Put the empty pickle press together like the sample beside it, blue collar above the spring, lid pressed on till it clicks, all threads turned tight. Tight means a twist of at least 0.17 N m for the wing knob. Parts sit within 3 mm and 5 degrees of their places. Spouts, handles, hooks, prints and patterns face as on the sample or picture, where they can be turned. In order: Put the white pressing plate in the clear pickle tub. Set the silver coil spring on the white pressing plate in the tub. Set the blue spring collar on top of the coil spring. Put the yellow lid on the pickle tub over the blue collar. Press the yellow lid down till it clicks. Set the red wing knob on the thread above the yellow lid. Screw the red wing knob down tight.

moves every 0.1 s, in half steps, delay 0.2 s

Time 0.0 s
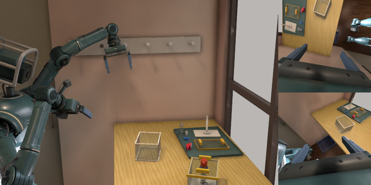C514 R434607572537561570592488462110e397636495 L473581681519596482402519496110e401559662

hold
B500499500
B502496500
B504491500
B506487500
B507482500
B508478500
B510475500
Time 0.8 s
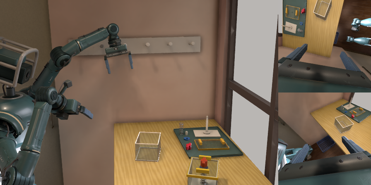C514 R437607567537561570592488462110e399636490 L476581676519596482402519496110e403559657

B512472500
B513469500
B514466500
B514464500
B515462500
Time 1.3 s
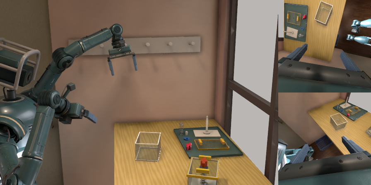C514 R442607554537561570592488462110e406636475 L481581663519596482402519496110e409559642

B516461500
B516461500
B516461500
B516461500
B516462500
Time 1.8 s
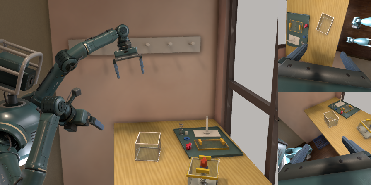C514 R451607534537561570592488462110e414636455 L490581643519596482402519496110e418559622

B515463500
B514465500
B513468500
B512471499
B511474499
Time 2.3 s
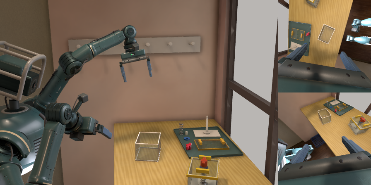C514 R459607515537561570592488462110e423636436 L498581623519596482402519496110e426559604

B509477500
B508480501
B506484500
B505489500
B503494500
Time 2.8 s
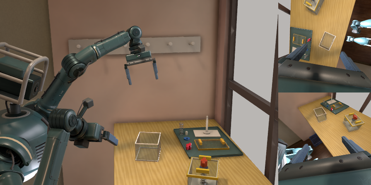C514 R465607502537561570592488462110e427636425 L504581610519596482402519496110e431559592

hold
hold
hold
hold
hold
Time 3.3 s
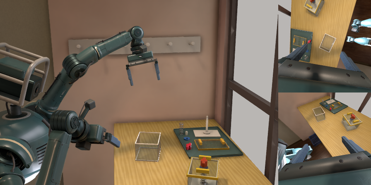C514 R466607500537561570592488462110e428636423 L505581609519596482402519496110e432559591

R500496500 L500496500
R500486500e500486500 L500486500e500486500
R500474500e498474500 L500474500e500472498
R500462500e498462500 L500462500e500460498
R500452500e502454500 L500452500e501458502
R500446500e506448501 L500446500e503456507
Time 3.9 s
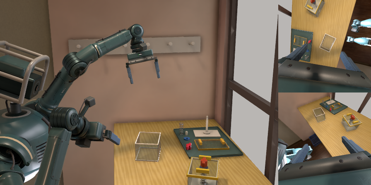C514 R466602500537561570592488462110e428631423 L505576609519596482402519496110e432554591

R500448500e506450501 L500448500e501456506
R500454500e502456500 L500454500e500456502
R500456500e500456500 L500456500e500456500
R500458500e500458500 L500458500e500458498
R500460500e498460500 L500460500e500458498
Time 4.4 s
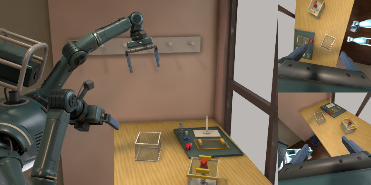C514 R466589500537561570592488462110e429618424 L505563609519596482402519496110e432543592

R500460500e498460500 L500460500e500458498
R500458500e498458500 L500458500e500456500
R500454500e500456500 L500456500e500456502
R500458500e500456500 L500458500e500456500
R500460500e500458500 L500460500e500458498
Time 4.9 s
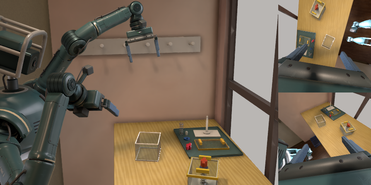C514 R466578500537561570592488462110e429607424 L505552609519596482402519496110e432531592

R500460500e500458500 L500458500e500458500
R500458500e500458500 L500458500e500458500
R500462500e498460500 L500462500e499458498
R500470500e493466496 L500472500e498458491
R500482500e493480496 L500482500e497470493
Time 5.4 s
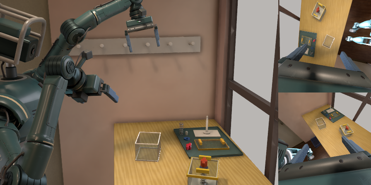C514 R466568500537561570592488462110e429596424 L505542609519596482402519496110e432520591

R500494500
hold
hold
hold
L500500500
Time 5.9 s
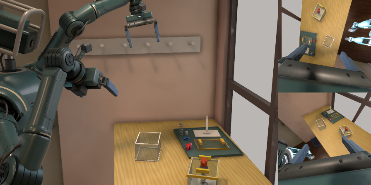C514 R466565500537561570592488462110e428594423 L505539609519596482402519496110e432517590

hold
L501500502
L501500504500498500500
L502502511500496500500
L505504515502494500500
L506506520502492500500
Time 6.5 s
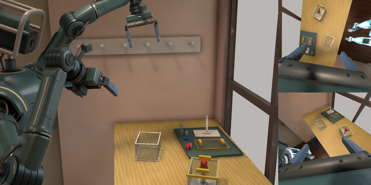C514 R466565500537561570592488462110e428594423 L505539610520596482402519495110e432517591

L507508524502492500500e513510505
L508508528502490500500e515512506
L509508531502488500500e517512508
L508510537502486500500e516512510
L509512541504486501500e518514510
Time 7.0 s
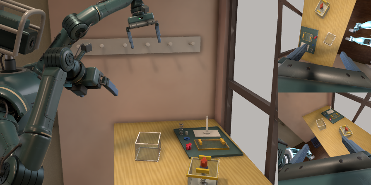C514 R466565500537561570592488462110e428594423 L507541616520597485403519487110e435519592

L508514543504484501500e520514511
L510514547506482501500e522516513
L509516549506482501500e524520514
L508516553508482502500e524522514
L506518555510480502500e524522514
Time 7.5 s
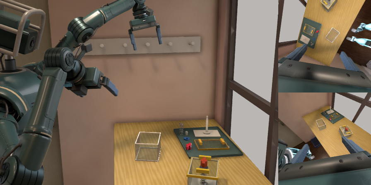C514 R466565500537561570592488462110e428594423 L509545628521597492405518473110e441523596

L505518557510478502500e525526516
L505520559512478503500e527530517
L504520561514480503500e527530518
L504522561515480506500e527532518
L503522558517480506500e527534517
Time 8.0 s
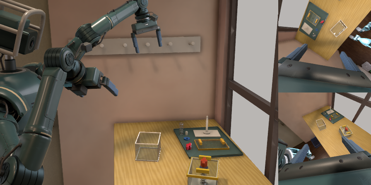C514 R466565500537561570592488462110e428594423 L511550643519598506411519458110e447530600

L503522558519478506500e527540518
L503522556521480507500e526544520
L502524554521480507500e525544516
L500526553523482507500e524542514
L501528549526482510500e523548516
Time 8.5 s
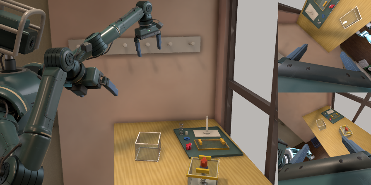C514 R466565500537561570592488462110e428593423 L512556659509596527420523445110e454541605

L504530546528484513500e522552520
L505532542528486513500e523554518
L503534540529488515500e521554517
L504538536531488517500e516558518
L504542534531490517500e516562520
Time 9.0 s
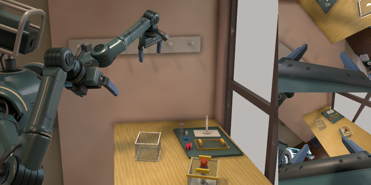C514 R466565500537561570592488462110e428593423 L513563670495587548425529441110e460554609

L504548534532492520500e513564515
L504554536536494523500e511570515
L505556540537498525500e506576518
Re500500500 L506554545539506527500e504584519
L511540548540518530500e500588518
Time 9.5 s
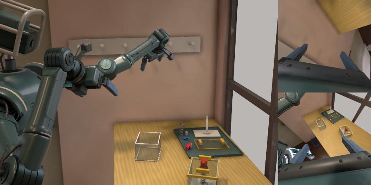C514 R466565500537561570592488462110e428593423 L514576679477566572423532445110e463571614

L525514543537532535500e492580517
L542474530533548543500e491562514
L555446511528560550500e492548515
L563428492525562551500e493532513
L565418476525560551500e497516512
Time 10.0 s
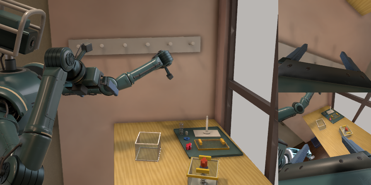C514 R466565501537561570592488462110e428593423 L522576688489532594402514484110e462590619

L564412464527556551500e496506509
L563408451533554551500e498502510
L564406439540552550500e498500508
L562406428546552550500e497500512
L558404417553552547500e497502514
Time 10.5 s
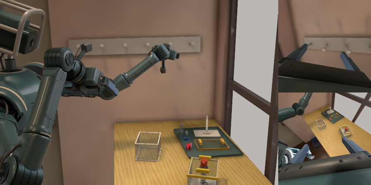C514 R466565500537561570592488462110e428593423 L539553677528508595411466530110e461591621

L555400404560552543500e495498519
L551396389571552537500e493496529
L544384364586554528500e489494537
L527382350593554513500e486494544
L507388348590548494500e484492543
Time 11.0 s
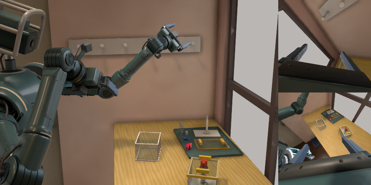C514 R466565500537561570592488462110e428593423 L553526649570476567447420527110e460591627

L487404360580542482500
L476422373571538476500
L471438386564536474500e486484536
L473460395559534475500e486482532
L480484401557532483500e490478526
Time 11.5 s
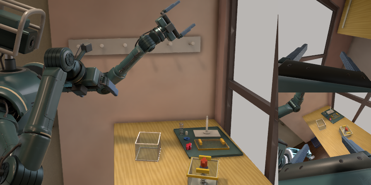C514 R466565500537561570592488462110e428593423 L549504613577437507438422488110e456587636

L491510406557530493500e492482519
L503532417557528501500e490478518
L514558431557522511500e490480516
L524580448555516521500e495478513
L535602465554508533500e495476513
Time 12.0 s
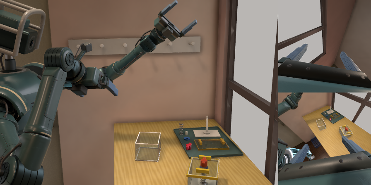C514 R466565500537561570592488462110e428593423 L548507590569443456428437470110e454582642

L538610488551502538500e492476515
L539616511548494542500e495480511
L538622531545488545500e494486509
L535624551541482546500e494488509
L529624568538478548500e489484512
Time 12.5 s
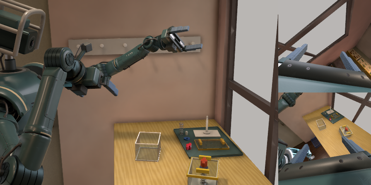C514 R466565500537561570592488462110e428593423 L557536588581493441451436441110e452578645

L521622579534474547500e491488510
L510620589532470547500e491492510
L501618593531468544500
L492614597529468542500
L482612596527470541500
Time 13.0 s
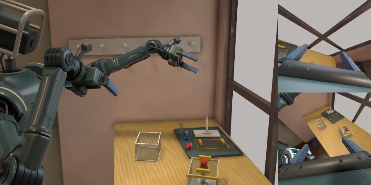C514 R466565500537561570592488462110e428593423 L562571612584547471499449414110e450575648

L472610592528472539500
L466606586526476539500
L461600579524478536500
L457590568521482534500
L458580556518486529500
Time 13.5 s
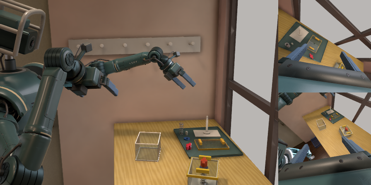C514 R466565500537561570592488462110e428593423 L556596633568574501530473409110e448576650

L462568549514488526500
L464558541513490522500e497500505
L470546532510492519500
L474534525507494514500
L479528520506496512500
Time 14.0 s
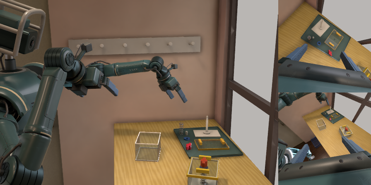C514 R466565500537561570592488462110e428593423 L546614646548586519545495411110e447577652

L484520515506498510500
L492512508
L497504503
hold
hold
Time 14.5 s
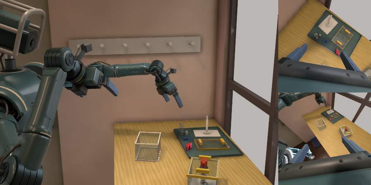C514 R466565500537561570592488462110e428593423 L543618649543587522546500411110e446578653

hold
B503500500
B512500500
B527500500
B541500499
L506506499 B553500499
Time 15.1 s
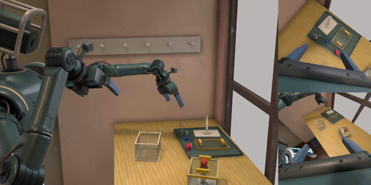C514 R470565501537561570592487462110e433593423 L547617649544587522546500411110e451578653

B560499499
B562499499
B560499499
B553500499
B544500499
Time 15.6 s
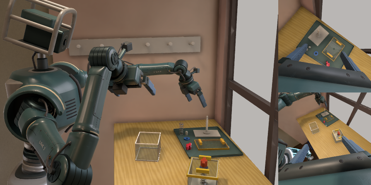C514 R501565500537561570592488462110e462593423 L578618649543587522545500411110e481578653

B530500499
B515500500
hold
hold
hold
